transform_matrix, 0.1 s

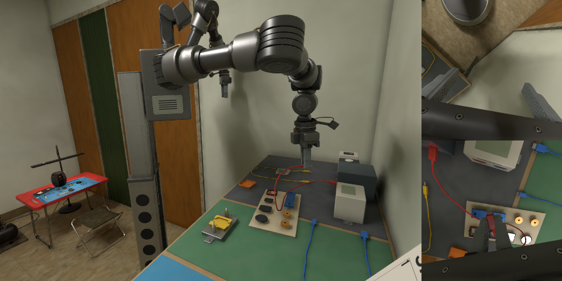R 518 -360 1019, 6 -2 -100, -15 -99 1, 12. L 352 356 1240, 0 0 -100, 0 100 0, 110. Base. Camera 139 -1019 1284, 8 97 -23, 99 -9 -4
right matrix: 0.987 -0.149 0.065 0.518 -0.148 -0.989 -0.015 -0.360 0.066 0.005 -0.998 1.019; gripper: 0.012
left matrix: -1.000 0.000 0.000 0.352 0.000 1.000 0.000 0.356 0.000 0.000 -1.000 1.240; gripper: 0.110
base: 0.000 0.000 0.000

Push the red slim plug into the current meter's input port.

right matrix: 0.972 -0.226 0.071 0.556 -0.226 -0.974 -0.010 -0.335 0.071 -0.006 -0.997 0.968; gripper: 0.000
left matrix: -1.000 0.000 0.000 0.352 0.000 1.000 0.000 0.355 0.000 0.000 -1.000 1.241
